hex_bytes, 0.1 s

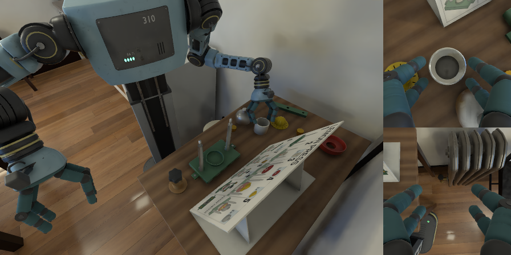R -279 359 128, 29 86 -41, -81 0 -59, 69, tips 19 -43 131, 19 42 131, -19 43 131, -19 -42 131. L 266 559 550, 5 85 -53, -100 0 -9, 59, tips 19 37 131, 19 -38 131, -19 -38 131, -19 38 131. Base. Camera 620, -5 73 68, 100 7 0

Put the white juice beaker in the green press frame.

80080080080080080061280080080080080080080080080080080080080180583480080080077B80080D800800800800800800800800800800800800800
